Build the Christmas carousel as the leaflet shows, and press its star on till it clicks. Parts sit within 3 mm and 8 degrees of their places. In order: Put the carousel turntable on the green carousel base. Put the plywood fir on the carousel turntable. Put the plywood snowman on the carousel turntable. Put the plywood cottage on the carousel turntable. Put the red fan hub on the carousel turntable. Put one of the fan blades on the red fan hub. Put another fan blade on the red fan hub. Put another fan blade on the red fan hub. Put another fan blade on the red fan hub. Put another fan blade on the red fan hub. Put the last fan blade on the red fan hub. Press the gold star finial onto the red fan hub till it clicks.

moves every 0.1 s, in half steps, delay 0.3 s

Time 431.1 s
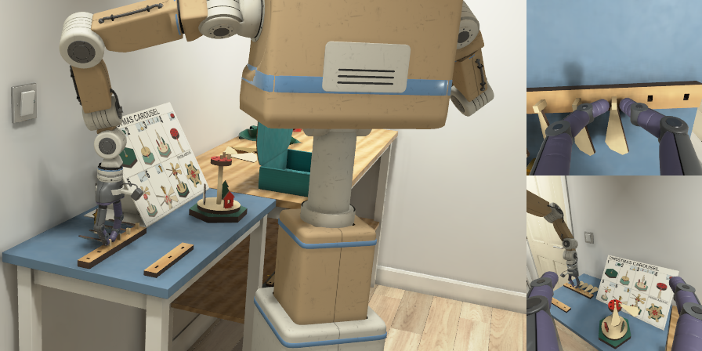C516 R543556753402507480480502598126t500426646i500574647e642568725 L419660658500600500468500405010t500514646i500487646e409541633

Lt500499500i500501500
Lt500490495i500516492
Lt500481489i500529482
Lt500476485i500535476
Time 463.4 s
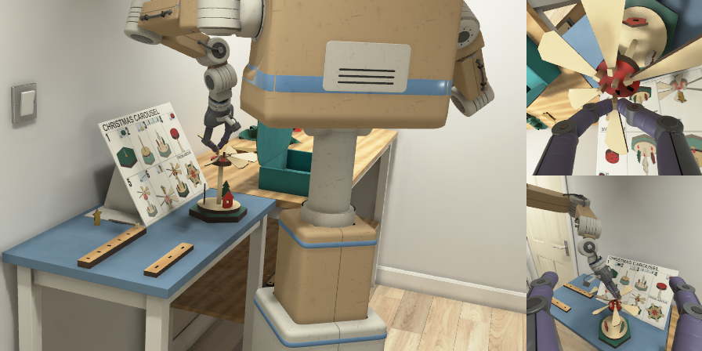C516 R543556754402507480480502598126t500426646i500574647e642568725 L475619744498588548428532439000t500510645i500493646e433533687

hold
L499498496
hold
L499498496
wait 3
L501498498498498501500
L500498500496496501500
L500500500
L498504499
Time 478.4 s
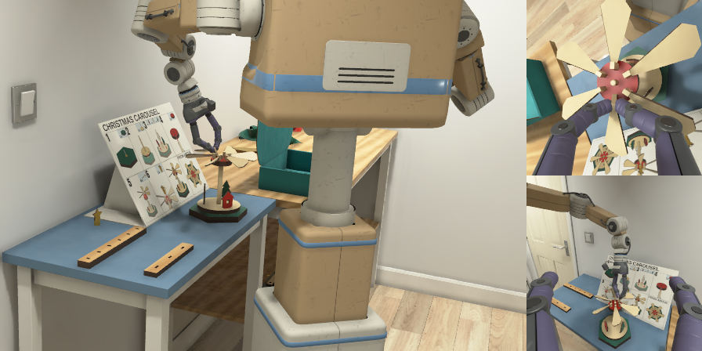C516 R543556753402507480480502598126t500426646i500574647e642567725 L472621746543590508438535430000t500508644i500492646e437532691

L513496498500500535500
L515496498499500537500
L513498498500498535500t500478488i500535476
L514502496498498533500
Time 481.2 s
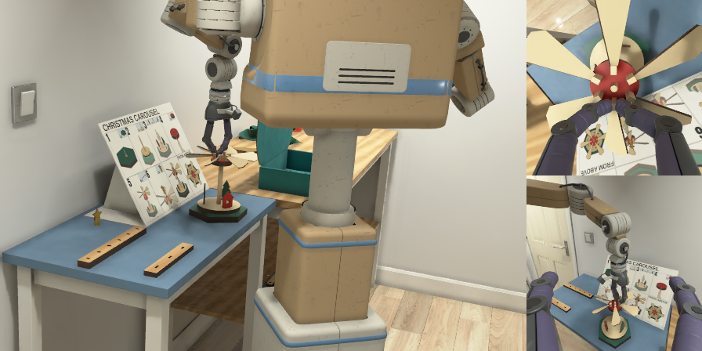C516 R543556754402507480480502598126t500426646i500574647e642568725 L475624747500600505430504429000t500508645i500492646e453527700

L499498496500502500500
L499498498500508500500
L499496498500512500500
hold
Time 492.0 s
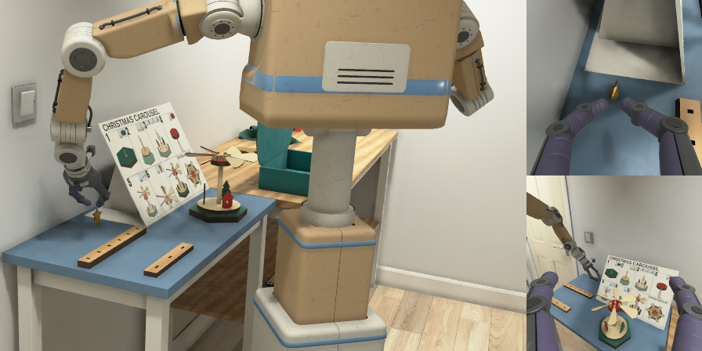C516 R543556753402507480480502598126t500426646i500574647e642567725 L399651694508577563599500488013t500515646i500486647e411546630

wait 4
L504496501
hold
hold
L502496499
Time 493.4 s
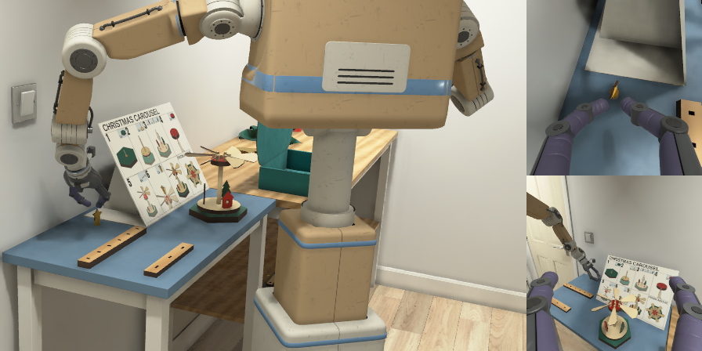C516 R543556753402507480480502598126t500426646i500574647e642567725 L400651695507577563599500489014t500516646i500485647e411546630

L506524523e519536520
L505520518e516528517
L503510509500500500500
hold
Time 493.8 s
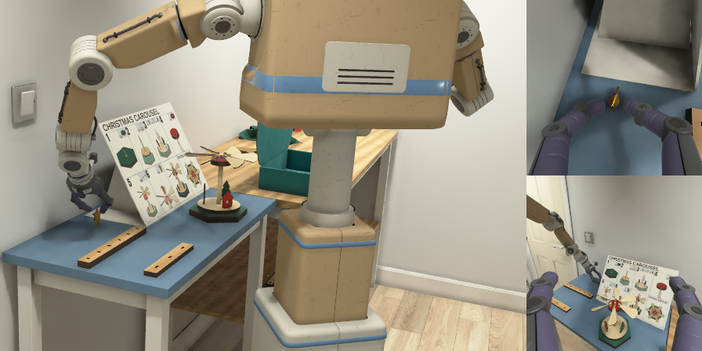C516 R543556753402507480480502598126t500426646i500574647e642567725 L400657700507577564599500489021t500519646i500482647e414553633

hold
hold
Lt500495500i500506500
hold
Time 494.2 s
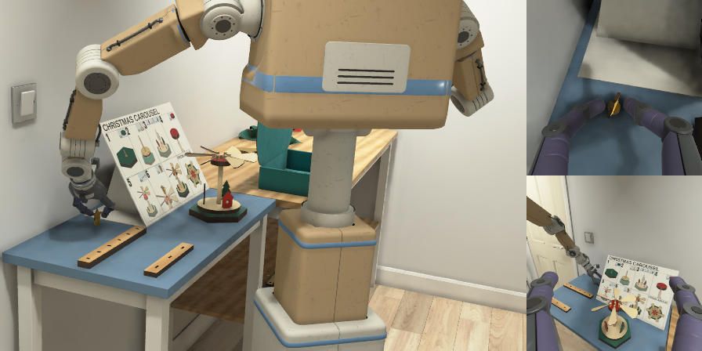C516 R543556753402507480480502598126t500426646i500574647e642568725 L401660702507577564599500490021t500519646i500482647e416557635

Lt500495500i500506500
Lt500495500i500506500
Lt500495500i500506500
Lt500495500i500506500
L502494499t500495500i500506500
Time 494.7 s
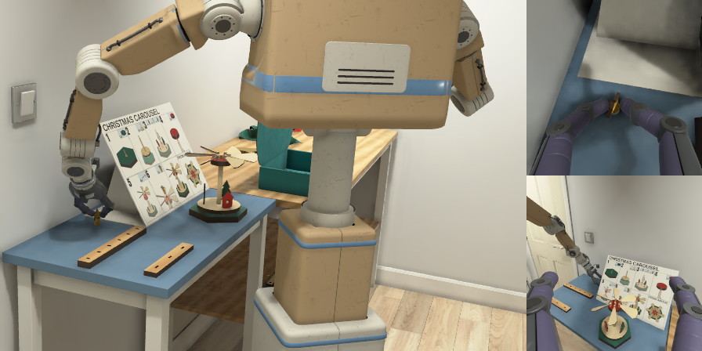C516 R543556753402507480480502598126t500426646i500574647e642568725 L401660702507577564599500490010t500514646i500487647e416557635

L505480497t500495498i500508496
L510462495t500484491i500525485
L526440489500502500500t500474483i500538472
L543422482501504502500t500471480i500541467
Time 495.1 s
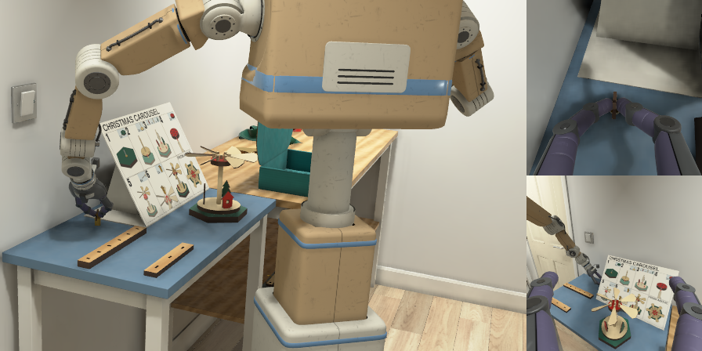C516 R543556753402507480480502598126t500426646i500574647e642568725 L401660702507577564599500490001t500509647i500492648e416557635

L555412477501506502500i500541468
L559410478502506501500t500472482
L561410479502506501500
L558414480502506501500
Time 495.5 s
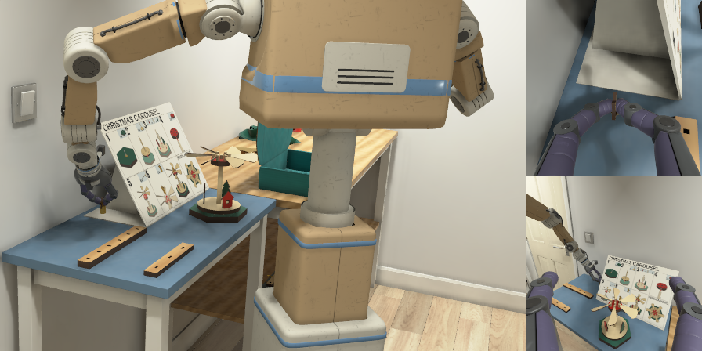C516 R543556753402507480480502598126t500426646i500574647e642568725 L406649700506577564599501489000t500507645i500494646e411546628

L563416486502508501500
L569418494502508501500
L574424510502508501500
L580432524502508501500
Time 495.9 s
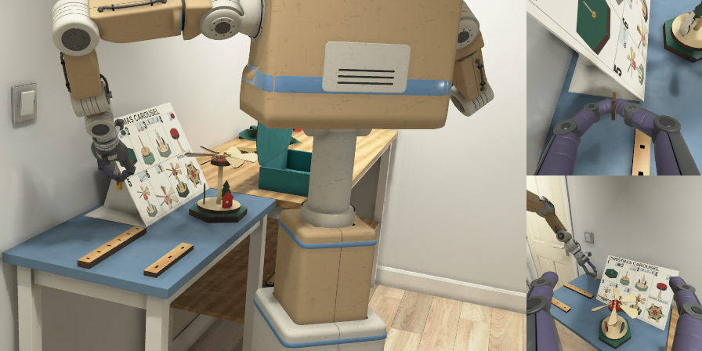C516 R543556753402507480480502598126t500426646i500574647e642568725 L418630695507576564599503485000t500507645i500493646e409531617

L582448539502506501500
L581464551502506501500
L578476565502508501500
L572486568500506500500
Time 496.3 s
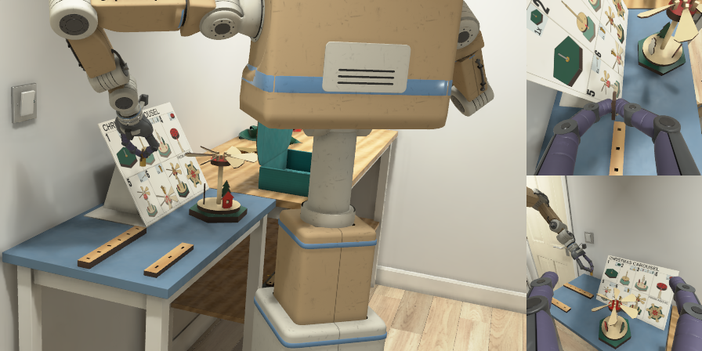C516 R543556753402507480480502598126t500426646i500574647e642568725 L433614697510576565598505480000t500507645i500493646e410524612

L560492558500504500500
L542496540
L533498531501502502500
L531498528501504502500e509532540
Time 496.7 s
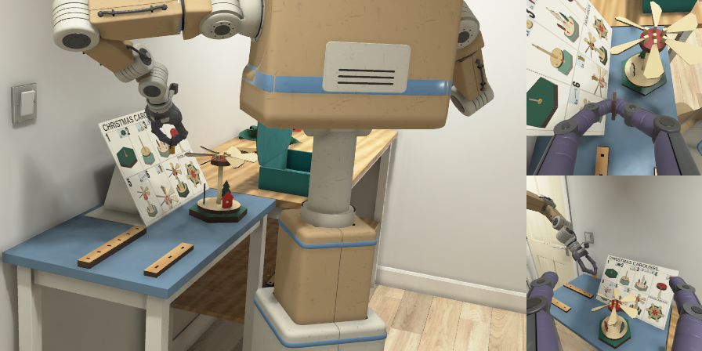C516 R543556754402507480480502598126t500426646i500574647e642568725 L449609710512575565597505475000t500507645i500493646e408533624

L534496533e519562529
L535498536500504500500e536596519
L533500535e548606521
L533496537e551590532
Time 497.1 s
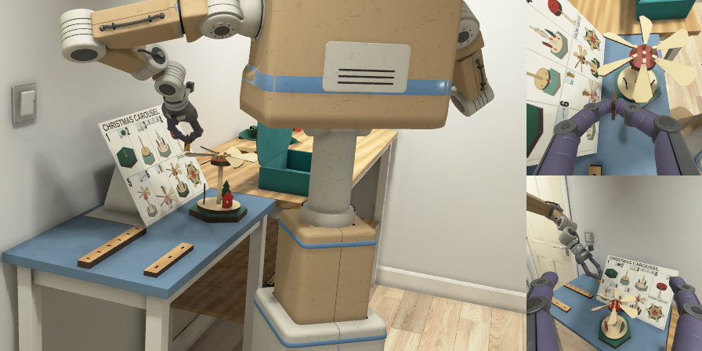C516 R543556753402507480480502598126t500426646i500574647e642567725 L457609718513575565596507473000t500507645i500493646e409540634

L539494543501502502500e552574549
L554496558e555562573
L559500566501504502500
L554506558501504502500
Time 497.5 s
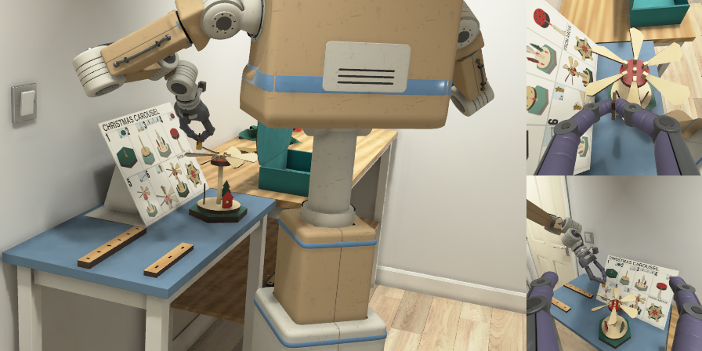C516 R543556753402507480480502598126t500426646i500574647e642567725 L465609726515575564596506472000t500507645i500493646e418560638

L537512538
L518520516
L506524502502500501500
hold
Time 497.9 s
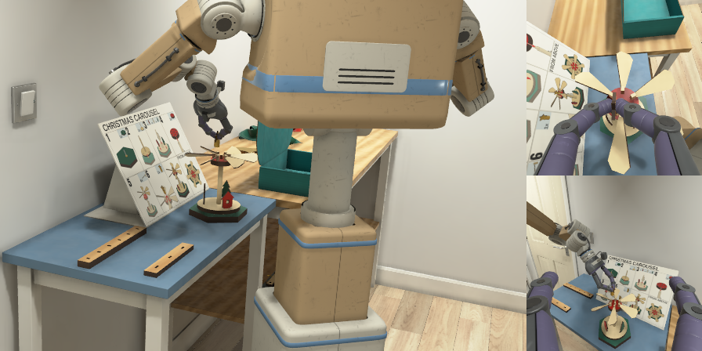C516 R543556754402507480480502598126t500426646i500574647e642567725 L476610739515575564595507469000t500507645i500493646e429570653

Lt500473483i500542467
L499498498
hold
hold
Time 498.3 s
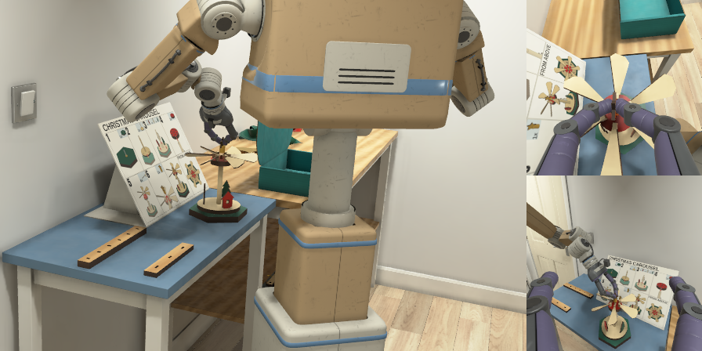C516 R543556753402507480480502598126t500426646i500574647e642568725 L479615742515575565595508469000t500507645i500493646e432573653

hold
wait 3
L499498498498502499500
L498500499494502498500
L498502499
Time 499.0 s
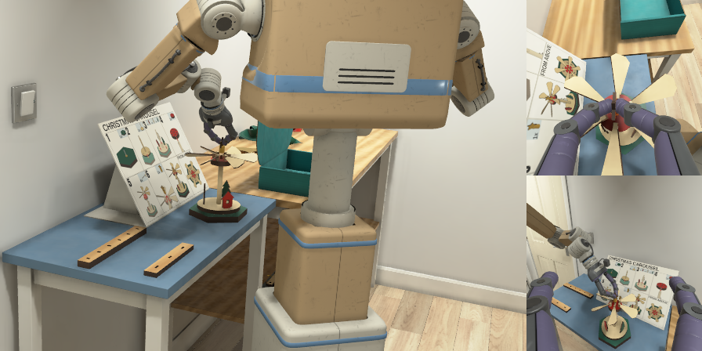C516 R543556754402507480480502598126t500426646i500574647e642568725 L478615742515575565595508469000t500507645i500494646e432573653

L501504498
L501504498
L501504498
L501504498
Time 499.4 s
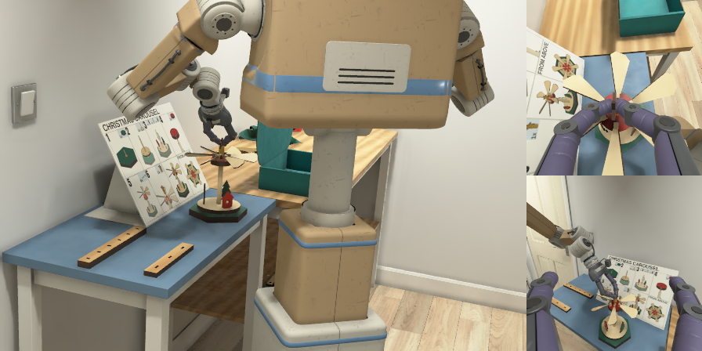C516 R543556754402507480480502598126t500426646i500574647e642567725 L478616742516576563594506468000t500507645i500494646e432572654

L501504498
hold
hold
L499498496
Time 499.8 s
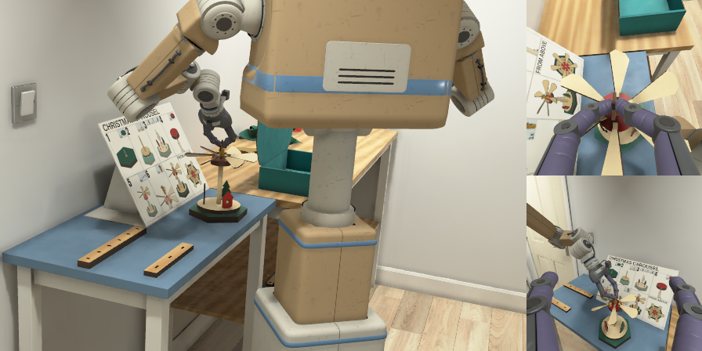C516 R543556754402507480480502598126t500426646i500574647e642568725 L478617742516576563594507468000t500507645i500494646e432573654

hold
hold
hold
L501502498t500471480i500545462
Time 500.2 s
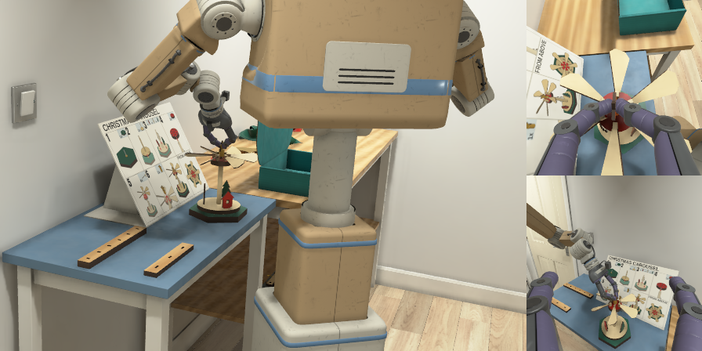C516 R543556754402507480480502598126t500426646i500574647e642567725 L478617742516576563594507468000t500507645i500494646e432573653

L501508498t500470480i500545461
L501512498
L499512496
L499512496
L499516496
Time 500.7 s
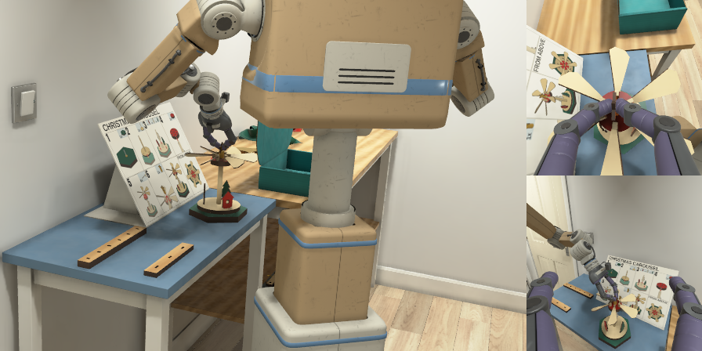C516 R543556754402507480480502598126t500426646i500574647e642567725 L478619742516576563594507468000t500507645i500494646e433573653

L499520496
L498520493
Lt500469478i500545463
hold
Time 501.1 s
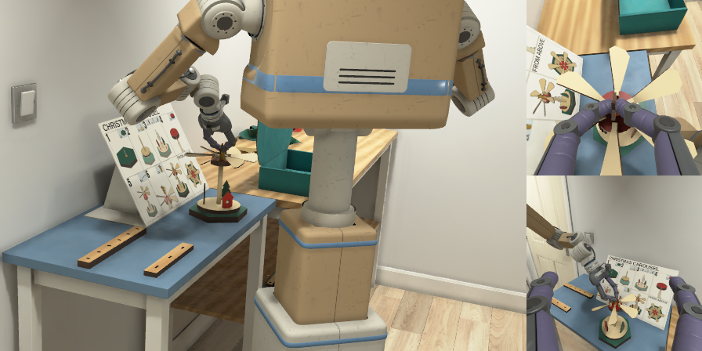C516 R543556753402507480480502598126t500426646i500574647e642567725 L478620742516575564595507468000t500507645i500494646e433574652

L499512496
L499504496
L499498496
L499492496
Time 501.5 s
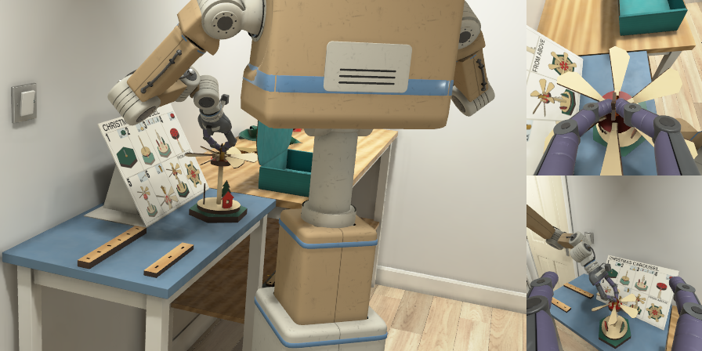C516 R543556753402507480480502598126t500426646i500574647e642567725 L478620742516575564595506468000t500507645i500494646e433574651

L501486496500500500500
L501482498
hold
hold
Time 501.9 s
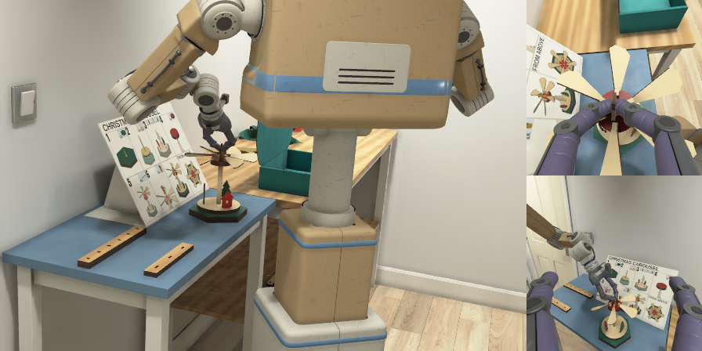C516 R543556754402507480480502598126t500426646i500574647e642567725 L478619742516576563594506468000t500507645i500494646e433574652

hold
hold
hold
hold
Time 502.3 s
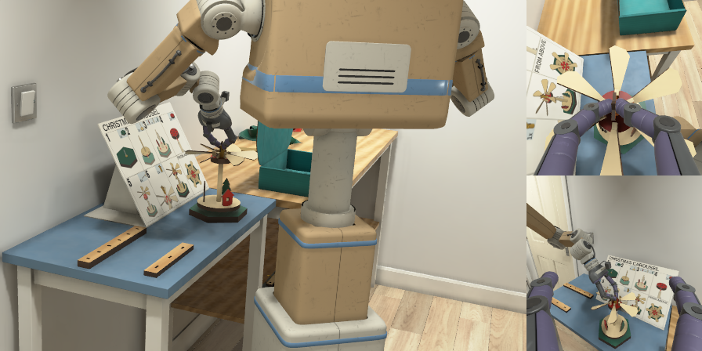C516 R543556754402507480480502598126t500426646i500574647e642568725 L478618742516576563594506468000t500507645i500494646e433573653

hold
hold
hold
hold
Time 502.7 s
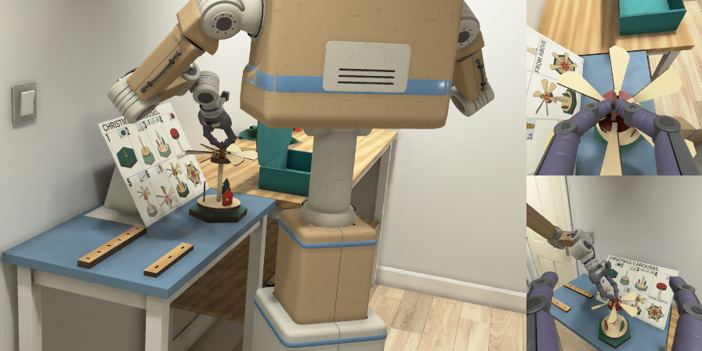C516 R543556754402507480480502598126t500426646i500574647e642567725 L478618742516576563594506468000t500507645i500494646e433573653

hold
hold
hold
hold
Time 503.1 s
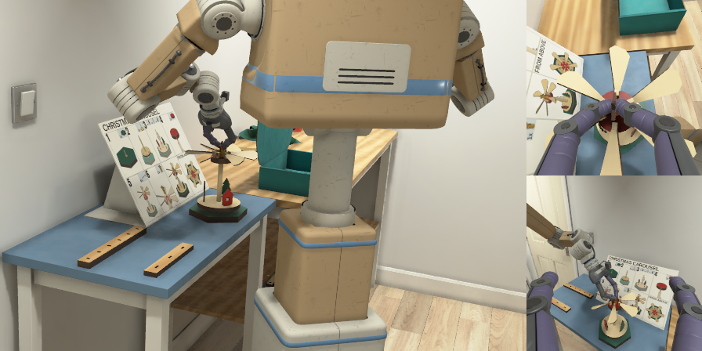C516 R543556754402507480480502598126t500426646i500574647e642568725 L478618742516576563594506468000t500507645i500494646e433573653

hold
hold
hold
hold
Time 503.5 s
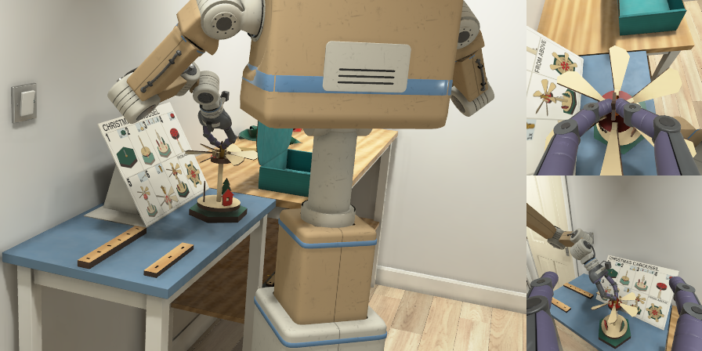C516 R543556754402507480480502598126t500426646i500574647e642568725 L478618742516576563594506468000t500507645i500494646e433573653

L501500496500492500500
L503502497500484500500
L503504497500480500500e525524495
L503506497500482500500
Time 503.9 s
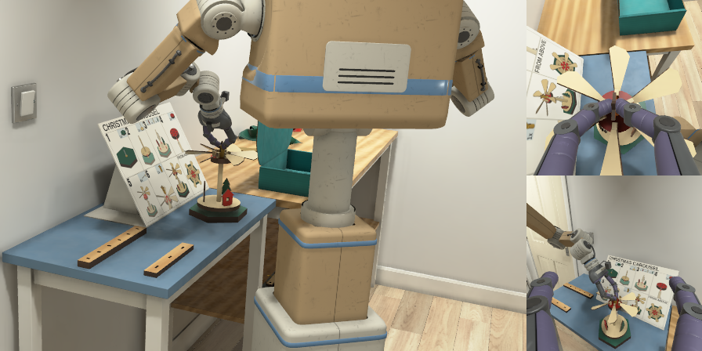C516 R543556754402507480480502598126t500426646i500574647e642568725 L478618742516576563595506468000t500507645i500494646e433573653

hold
hold
hold
hold
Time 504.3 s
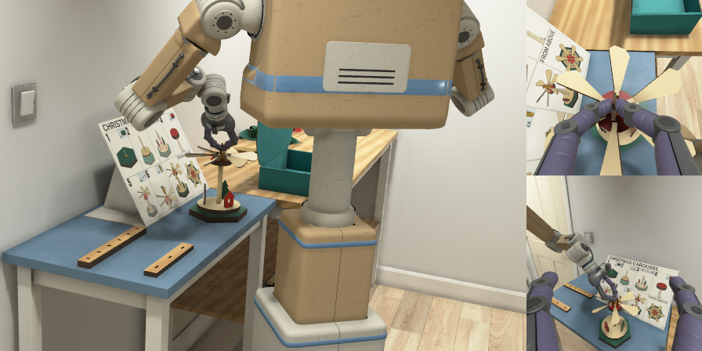C516 R543556754402507480480502598126t500426646i500574647e642568725 L479619742508576564598506481000t500507645i500494646e437577652

Lt500473483i500540469
Lt500488494i500520490
Lt500501500i500499500
Lt500503500i500498500
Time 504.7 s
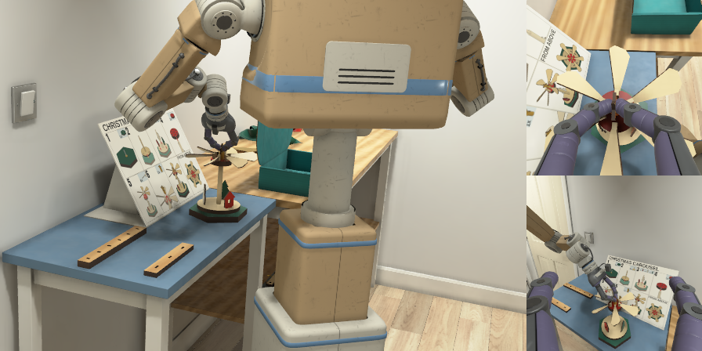C516 R543556754402507480480502598126t500426646i500574647e642568725 L478619742508576564598506481000t500507645i500494646e437577652

L499498498t500504500i500496500
Lt500514500i500485499
Lt500515500i500485499
Lt500509500i500489500
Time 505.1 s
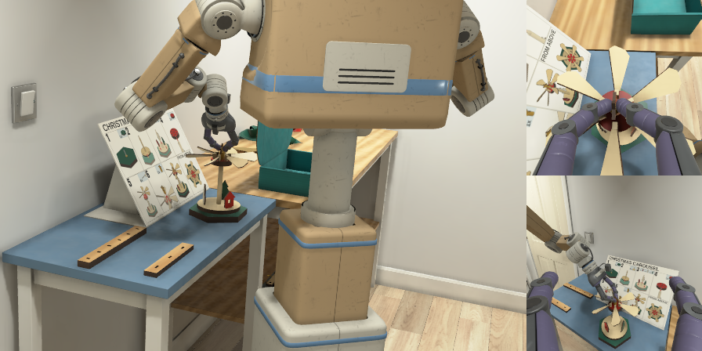C516 R543556754402507480480502598126t500426646i500574647e642568725 L479619742508576564598506481003t500510645i500491647e437577652

hold
Lt500500501i500499501
L501496498
L501480496e515508505
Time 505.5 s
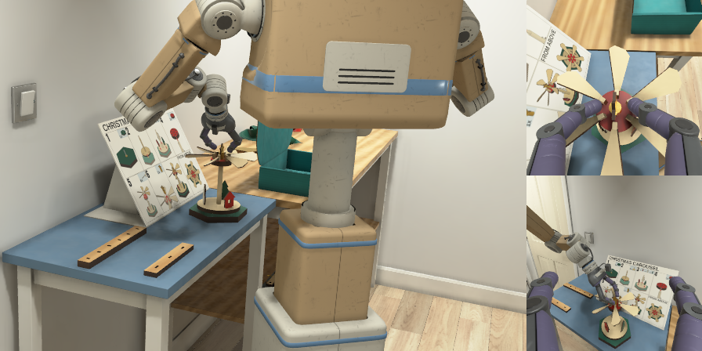C516 R543556754402507480480502598126t500426646i500574647e642568725 L478619742508576564598506481030t500524645i500477646e437577652

L502458494502500501500e524514509
L492446477511498499500e517520472
L485440454524498497500e494518415
L480444435533500495500e482506367
L479450431535502496500e493498352
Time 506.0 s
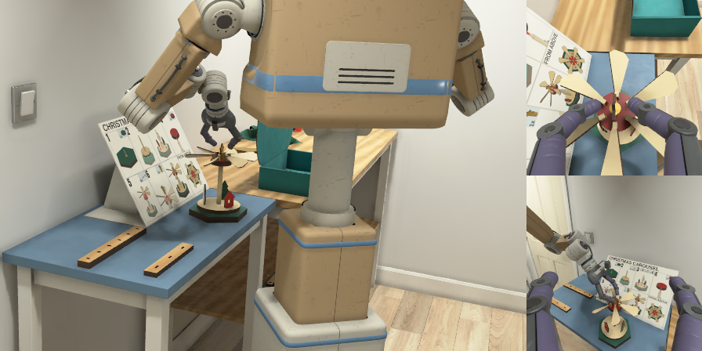C516 R543556754402507480480502598126t500426646i500574647e642567725 L479615742508576565598506481031t500524646i500477647e439579652

L480456442530500499500e508496369
L483466459523498499500
L489480480515498500500
hold
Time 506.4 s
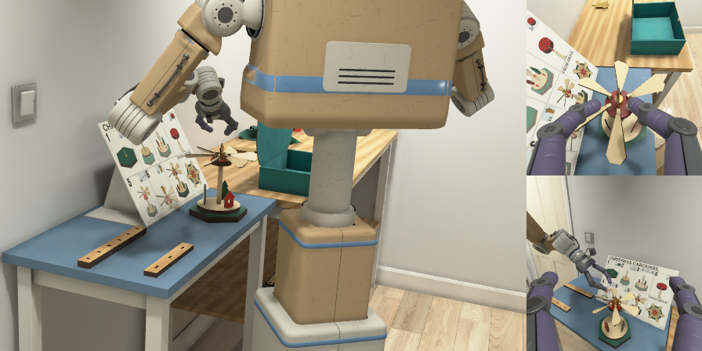C516 R543556753402507480480502598126t500426646i500574647e642568725 L475604730511561578598507482031t500524646i500477647e437581628

L499496498
hold
hold
hold
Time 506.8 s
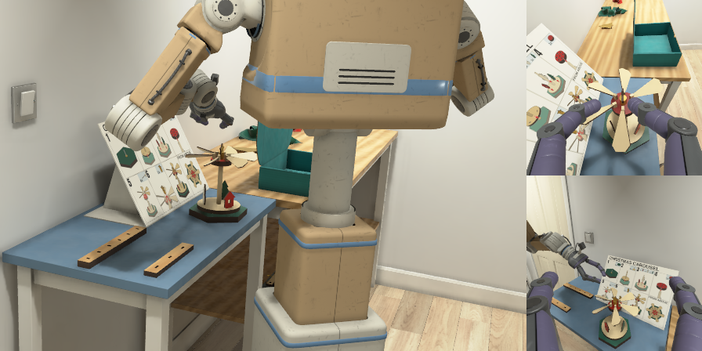C516 R543556754402507480480502598126t500426646i500574647e642567725 L473599725510553585598508483031t500524646i500477647e440580615

hold
hold
hold
hold
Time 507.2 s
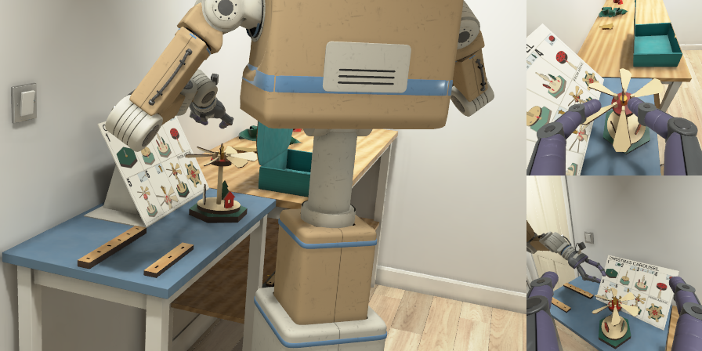C516 R543556753402507480480502598126t500426646i500574647e642567725 L473599725510552585598508483031t500524646i500477647e440580614

hold
hold
hold
hold
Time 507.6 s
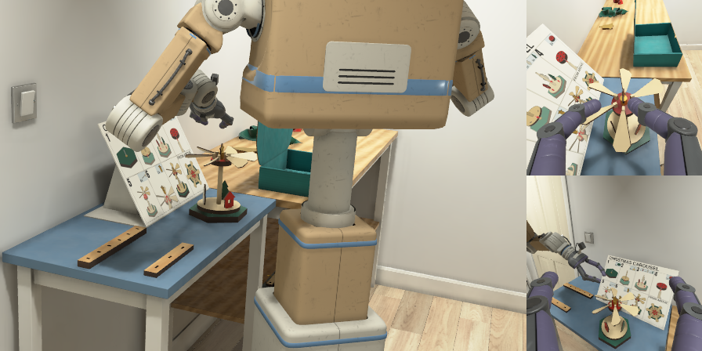C516 R543556754402507480480502598126t500426646i500574647e642567725 L473599725510552585598508483031t500524646i500477647e440580614

hold
hold
hold
hold
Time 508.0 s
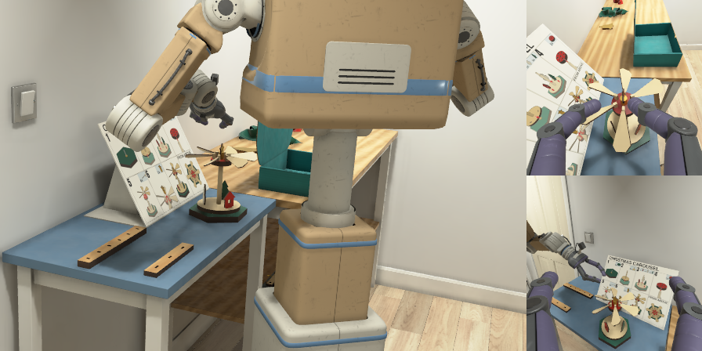C516 R543556754402507480480502598126t500426646i500574647e642567725 L473599725510552585598508483031t500524646i500477647e440580614

done
